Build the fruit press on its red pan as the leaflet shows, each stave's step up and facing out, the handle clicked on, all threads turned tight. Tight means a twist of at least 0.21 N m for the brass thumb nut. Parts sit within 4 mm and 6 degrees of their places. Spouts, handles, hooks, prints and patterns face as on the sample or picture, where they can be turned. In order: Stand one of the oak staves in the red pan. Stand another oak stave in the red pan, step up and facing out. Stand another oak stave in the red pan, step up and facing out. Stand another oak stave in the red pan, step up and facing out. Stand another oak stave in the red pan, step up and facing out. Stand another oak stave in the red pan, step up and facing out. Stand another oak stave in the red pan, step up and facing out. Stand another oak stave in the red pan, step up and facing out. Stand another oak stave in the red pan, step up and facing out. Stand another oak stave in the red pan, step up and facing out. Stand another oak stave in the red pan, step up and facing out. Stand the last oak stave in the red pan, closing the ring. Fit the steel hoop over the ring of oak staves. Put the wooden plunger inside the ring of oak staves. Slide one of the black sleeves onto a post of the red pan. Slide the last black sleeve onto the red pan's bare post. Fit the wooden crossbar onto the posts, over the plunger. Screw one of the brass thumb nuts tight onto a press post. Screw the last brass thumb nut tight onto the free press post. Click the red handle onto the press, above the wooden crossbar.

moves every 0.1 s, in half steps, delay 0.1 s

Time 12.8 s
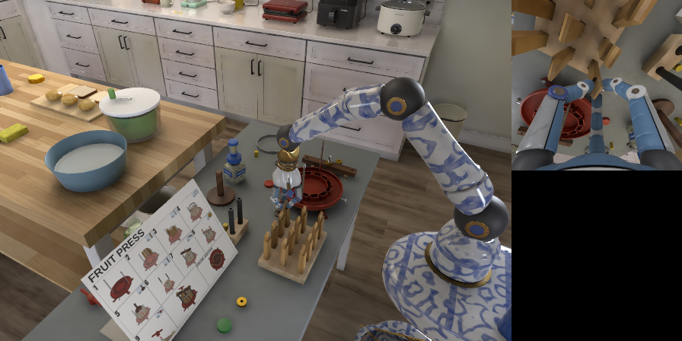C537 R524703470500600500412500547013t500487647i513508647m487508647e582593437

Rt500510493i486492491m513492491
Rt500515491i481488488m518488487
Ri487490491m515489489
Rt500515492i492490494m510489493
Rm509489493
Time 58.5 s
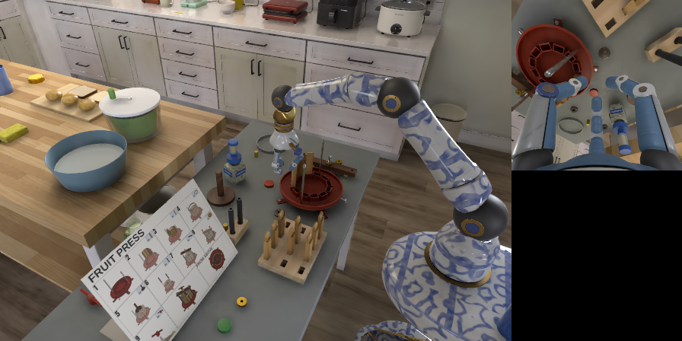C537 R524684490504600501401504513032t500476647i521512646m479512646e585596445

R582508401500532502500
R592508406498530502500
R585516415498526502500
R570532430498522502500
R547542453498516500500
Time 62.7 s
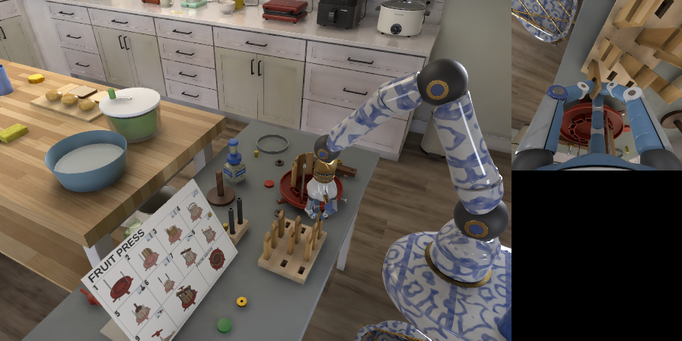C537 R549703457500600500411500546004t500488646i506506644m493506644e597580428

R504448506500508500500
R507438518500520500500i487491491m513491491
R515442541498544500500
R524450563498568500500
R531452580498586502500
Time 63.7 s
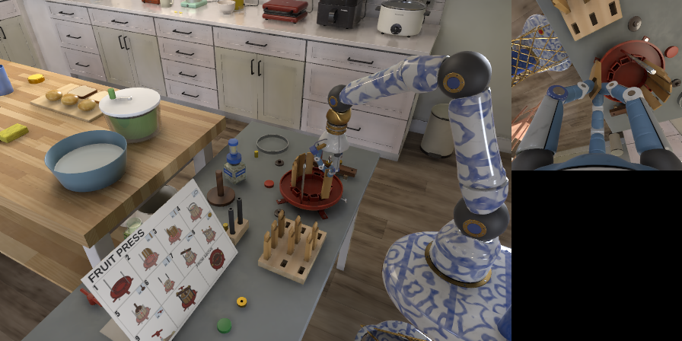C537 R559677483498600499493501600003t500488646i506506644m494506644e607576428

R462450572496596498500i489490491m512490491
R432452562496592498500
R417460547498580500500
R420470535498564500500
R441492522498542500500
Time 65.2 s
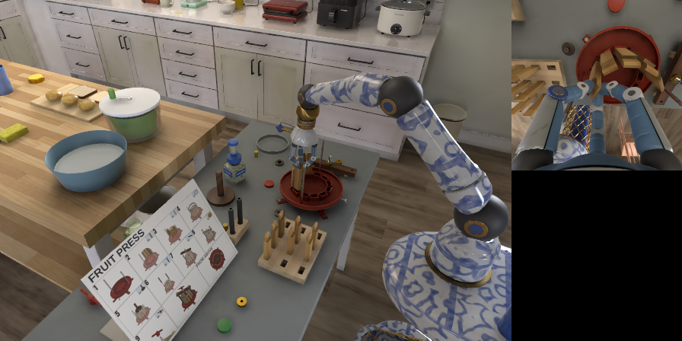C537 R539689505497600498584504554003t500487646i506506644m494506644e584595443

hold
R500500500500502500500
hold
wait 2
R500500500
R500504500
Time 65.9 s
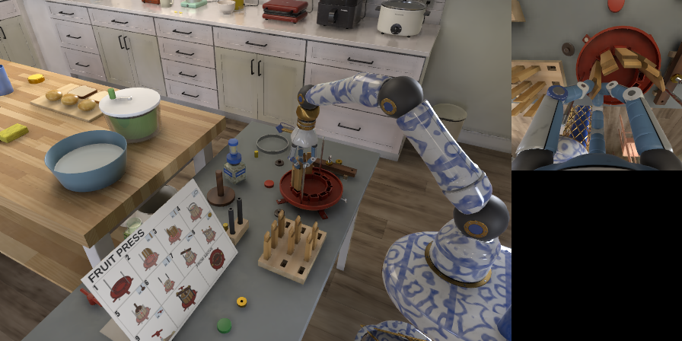C537 R539689504497600498584504553003t500487646i506506644m494506644e584595443

R500508500
R500510500t500516491i490489491m511489491
R500510500
R500510500
R500512500
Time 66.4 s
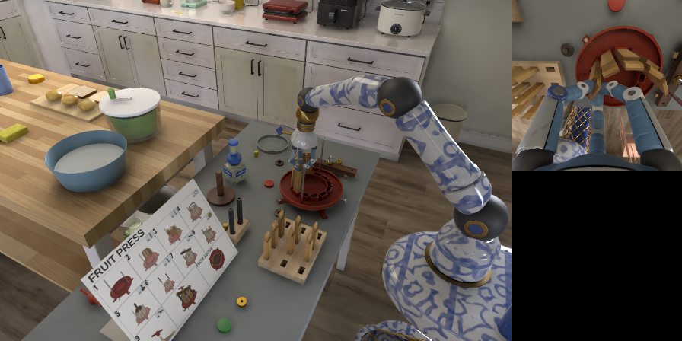C537 R539691505497600498584504553003t500487646i506505644m494505644e584596444

R500512498
R502512500
R500510500
R500510500
R500510500
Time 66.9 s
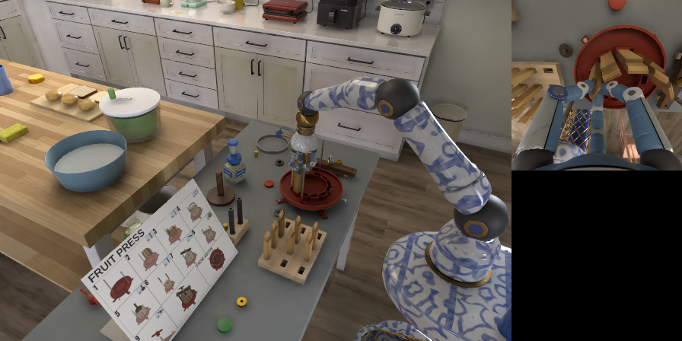C537 R539694504497600498584504553003t500487646i506505644m494505644e583597444

R500508500
hold
R500500500
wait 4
Ri490489493m510489492
Rt500510495i494493496m506493495
Rt500502499i499499499m501499499
R500500500t500499500i501500500m499500500
Rt500499500i501501500m499501500
R500500500t500498500i502501500m498501500
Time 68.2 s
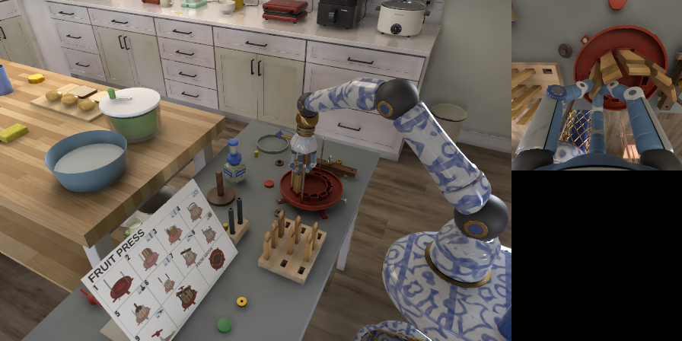C537 R539695504497600498584504553007t500485647i507506644m493506644e583598444

Rt500498500i502501500m498501500
Rt500493500i509504501m492504501
Rt500491500i511505502m489505502
Rt500494500i510504502m490504502
hold
Ri503501501m497501501
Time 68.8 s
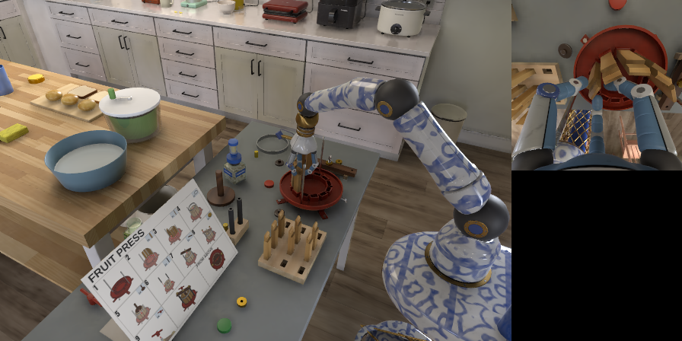C537 R539695504497600498584504553028t500476647i518511646m482511646e583598444

hold
Ri502500500m499500500
Ri501500500m499500500
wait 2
R500476500
R500448500
R502418498
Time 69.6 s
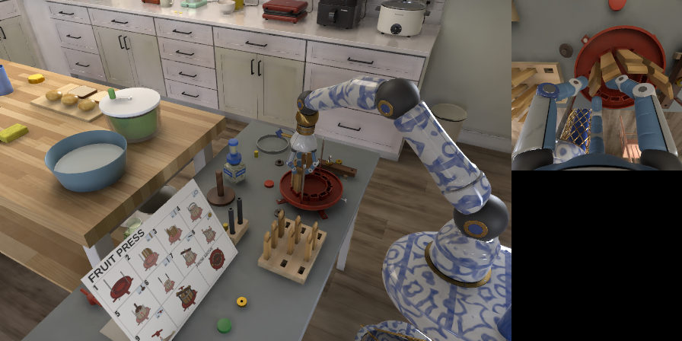C537 R539692505497600498584504553031t500476647i520512646m480512647e583597444

R500402494500504500500
R492410474500516498500
R483434451498530498500
R471476422498546498500
R464512402498560496500
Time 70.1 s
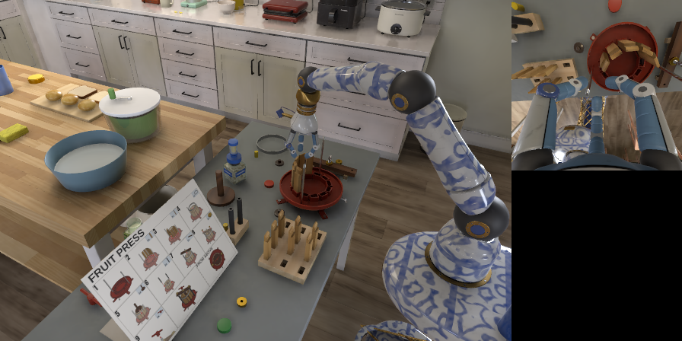C537 R537672497496600499592504539031t500476647i520512646m480512647e587589437

R459534390498568496500
R457540386498570496500
R459542386498570496500
R461544390500568496500
R466554408500558496500
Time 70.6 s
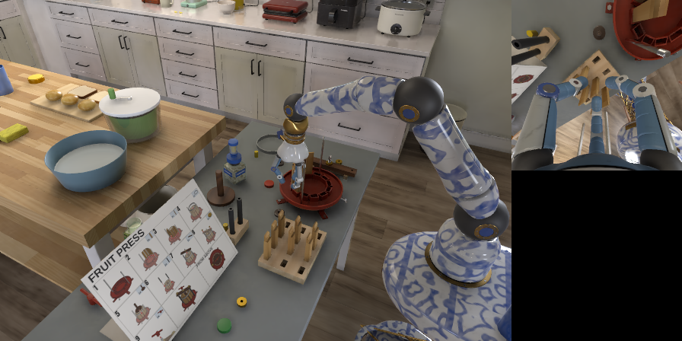C537 R526681469498600500598501479031t500476647i520512646m480512647e583586420

R474560432500544496500
R486554461498526498500
R495542484
R500522498
R500508500500500500500
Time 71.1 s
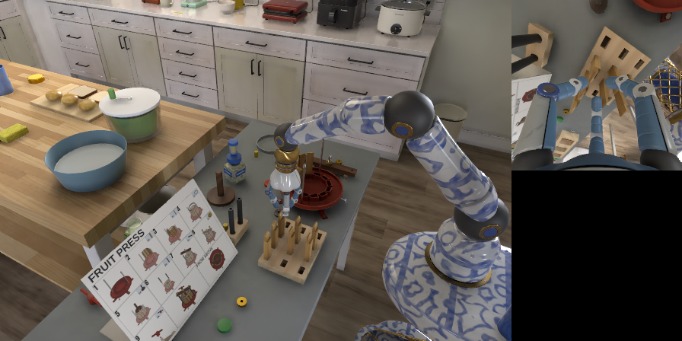C537 R522694456500600500588500453031t500476647i520512646m480512647e577590412

hold
hold
hold
R500516504
R500534506
R500540504
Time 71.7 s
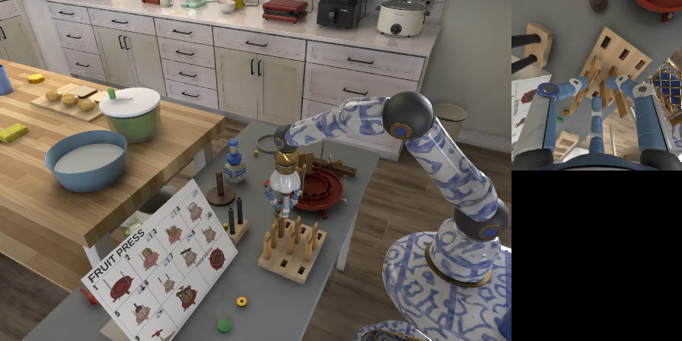C537 R521695456500600500588500453031t500476647i520512646m480512647e576591412

R500532502
R502520500
hold
hold
Rt500504499i498499500m502499500
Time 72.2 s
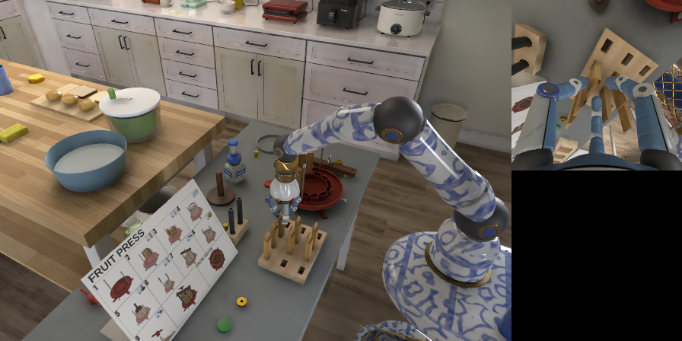C537 R522703457501600500588499453031t500476647i520512646m480512647e573593413

Rt500506499i496498500m504498500
Rt500506500
Rt500504500i496498500m504497500
Rt500504500i496497500m504497500
Rt500505500i496497500m504497500
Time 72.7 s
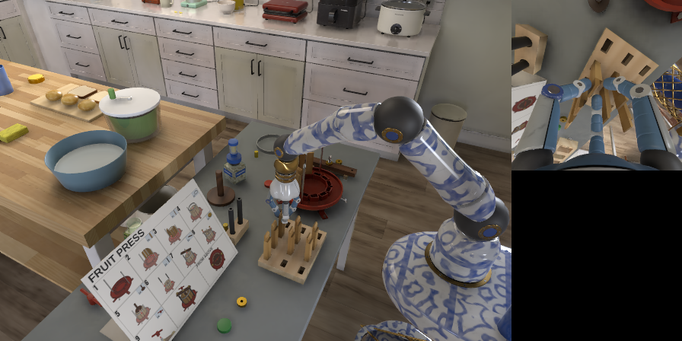C537 R522702457500600500588500453022t500483647i517510647m483510647e573593413

Ri496497500m505498500
Rt500505500i496498500m505498500
Rt500501499i498499499m502499499
Rt500506496i492495495m507495495
Rt500512493i486491491m513491491
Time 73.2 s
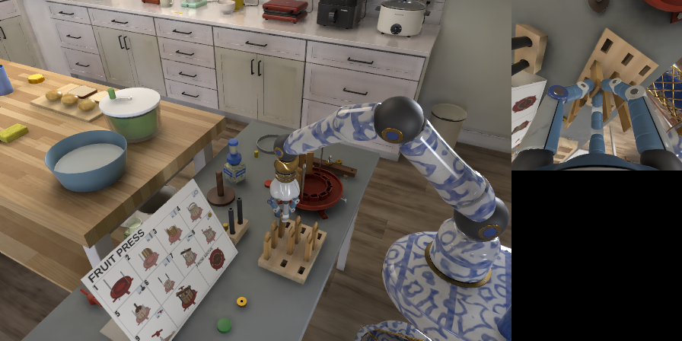C537 R522702457500600500588500453012t500487647i512508647m488508647e573593413

Rt500515492i484489489m516489489
Rt500515492i489490492m512490492
Rt500515492i491490493m509490493
Ri492490493m508489493
Ri492489493
hold
R500496500
R500482500i493489493m507488493
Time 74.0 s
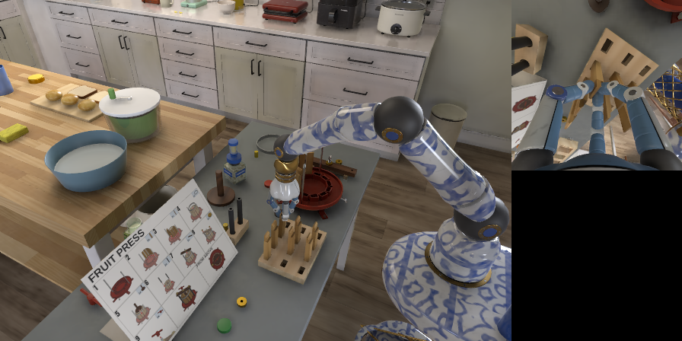C537 R522702457500600500588500453004t500488646i507506644m494506644e573593413

R502466500
R508450505500496500500
R519442515500490500500i494488494m506488494
R540446536500472502500
R566454556498456502500
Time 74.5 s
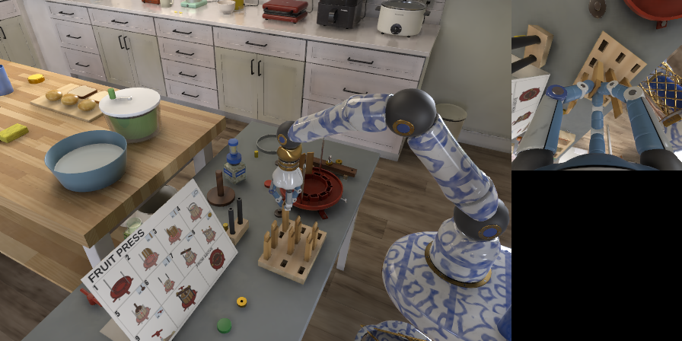C537 R524691459500600500591500459004t500487646i506505643m494505644e578589413

R582458569498444500500
R589456577500440500500t500516491i495488495m505488495
R593456576500438502500
R593454578500436502500
R591454580500436502500t500517491i496488495m504488495
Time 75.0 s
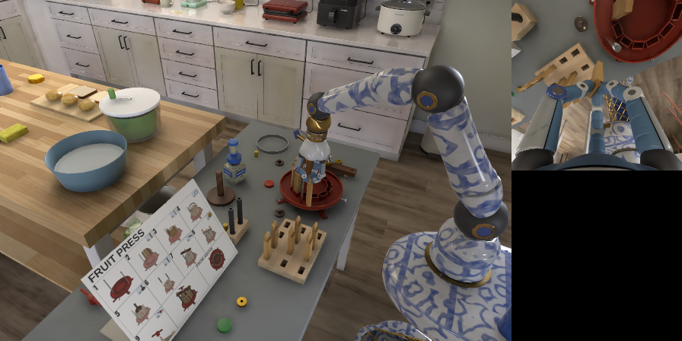C537 R547680477498600498600502509004t500487646i507505644m493505644e592580421

R585454585500436502500
R570454592500434502500
R549454603502434502500t500517490i497488495m503488495
R519456615502438502500
R495460619500442502500
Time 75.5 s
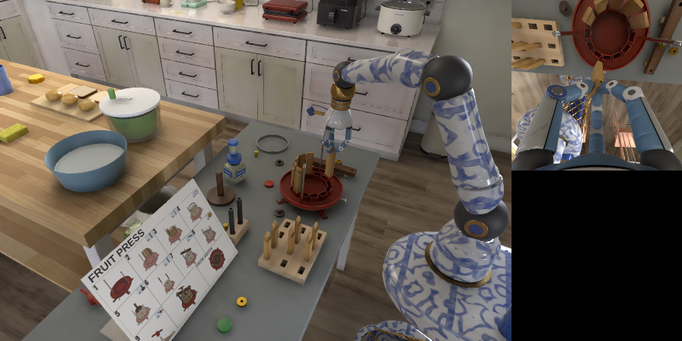C537 R565668502498600497577504563004t500487646i507505644m493504644e601580432

R483466611500450502500
R478474596502458502500
R480494567502470502500
R487520541502482502500
R491556519502492502500
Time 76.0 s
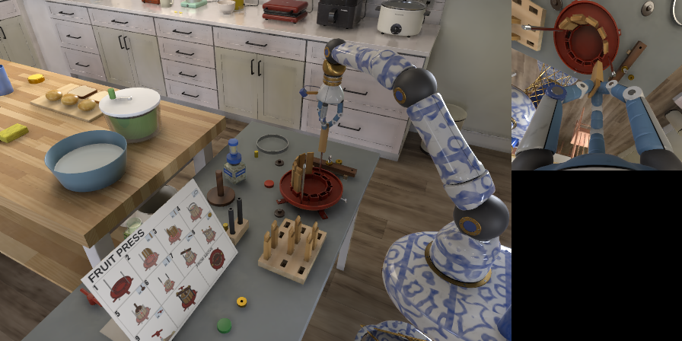C537 R561662526498600496549504587004t500486646i507504644m493504644e596595453

R494584506
R496594500
R498590500500500500500
R500568500t500518489i498488495
R500544500
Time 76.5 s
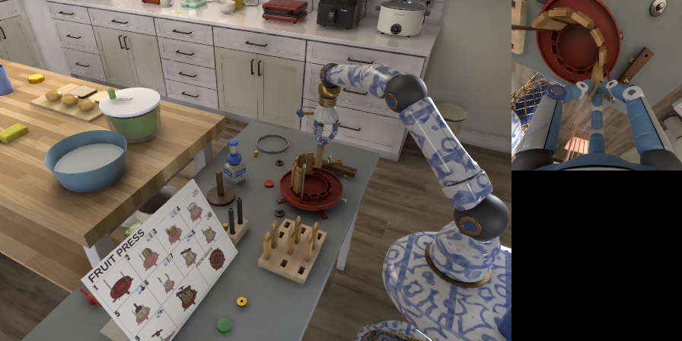C537 R560684527498600496547505588004t500486646i507504644m493504644e593600457

R500522500
Rt500515492i488493491m512492491
hold
R500498498
hold
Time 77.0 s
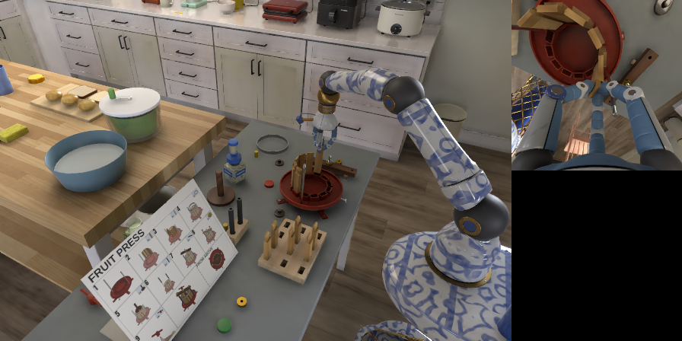C537 R560688527498600496547504588003t500487646i506505643m494505644e592602458

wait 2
R500502500
R498506500500500498500
R498510500498500496500
R500510500
R502510500
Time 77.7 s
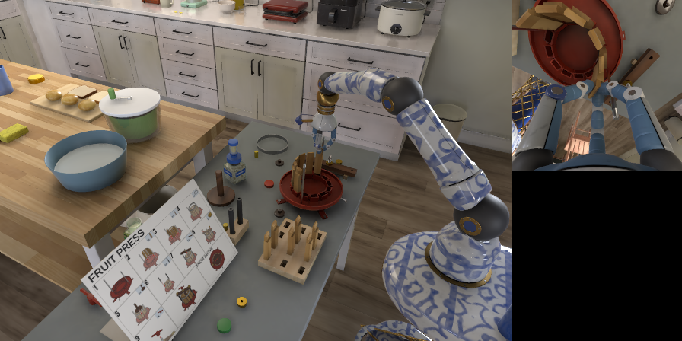C537 R560689527500600496547504588003t500487646i506505643m494505644e591603458

R502510500i490491493
R502510500
R502510500i489492492
R500510500
R500512500
